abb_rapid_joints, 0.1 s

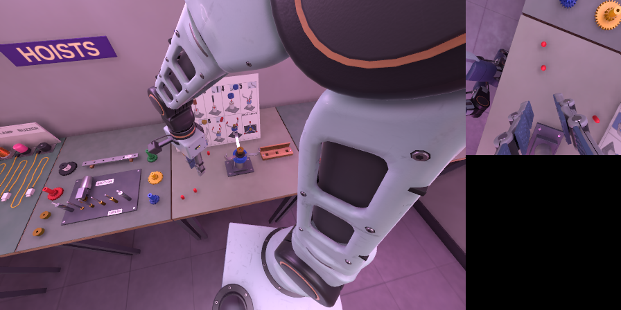R joints -51 11 1 122 -1 47 88, 267 299 1021, 0 -1 -100, 59 81 0, 34. Torso joints 395. Camera -9 143 1520, 56 6 -83, 11 -99 0
MoveAbsJ [-50.6,11.5,1.2,121.9,-0.6,46.9,88.0], vmax, fine, tool0;
g_MoveTo 33.6;
Set_torso [395.2];

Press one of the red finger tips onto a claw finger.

MoveAbsJ [-52.0,16.1,6.3,121.3,-2.1,42.8,73.6], vmax, fine, tool0;
